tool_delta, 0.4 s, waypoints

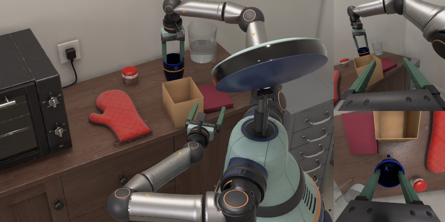R -8 1154 1743, 0 100 -1, -98 -1 -21, 52. L 108 1136 1427, 27 4 96, 96 -1 -27, 80. Camera 2086, -2 62 78, 100 3 0

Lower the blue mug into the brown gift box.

R516500419500500500528 L500500500
